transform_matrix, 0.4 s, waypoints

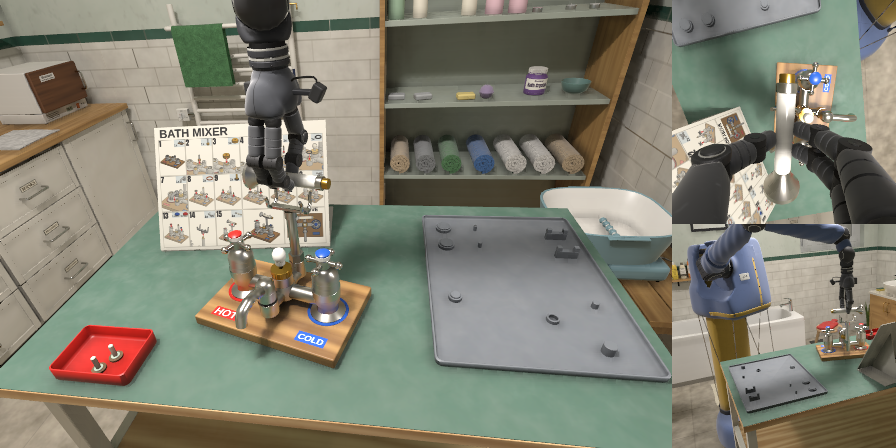R 832 -2 268, 1 0 -100, -68 73 -1, 17, tips 0 -20 176, 15 19 178, -15 20 178. Base. Camera 227 148 552, 79 -31 -54, -40 -92 -6
matrix: -0.733 -0.680 0.006 0.832 -0.680 0.733 -0.003 -0.002 -0.002 -0.006 -1.000 0.268; gripper: 0.017; thumb: 0.000 -0.020 0.176; index: 0.015 0.019 0.178; middle: -0.015 0.020 0.178
base: 0.000 0.000 0.000

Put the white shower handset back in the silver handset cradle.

matrix: -0.737 -0.676 0.010 0.834 -0.676 0.737 -0.001 0.000 -0.006 -0.007 -1.000 0.261; gripper: 0.003; thumb: 0.000 -0.002 0.169; index: 0.015 0.004 0.172; middle: -0.015 0.006 0.172
